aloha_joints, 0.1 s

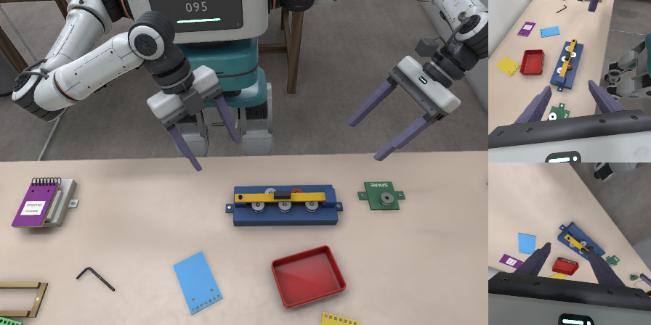R joints 81 16 -62 106 -103 99 52, 430 31 199, 19 28 -94, -55 82 14, 90. L joints 74 91 -66 102 -54 78 -58, 409 357 191, 19 -60 -78, -93 -35 4, 90. Torso joints 383. Base. Camera 851 111 730, -59 -3 -81, 2 100 -5
[1.284, 1.588, -1.148, 1.784, -0.941, 1.369, -1.017, 0.70, 1.406, 0.277, -1.080, 1.856, -1.789, 1.736, 0.901, 0.70, 0.383, 0.000, 0.000, 0.000]

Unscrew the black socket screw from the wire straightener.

[1.285, 1.391, -1.160, 1.705, -1.076, 1.440, -1.105, 0.70, 1.494, 0.167, -1.210, 1.662, -1.743, 1.735, 1.074, 0.70, 0.382, 0.000, 0.000, 0.000]
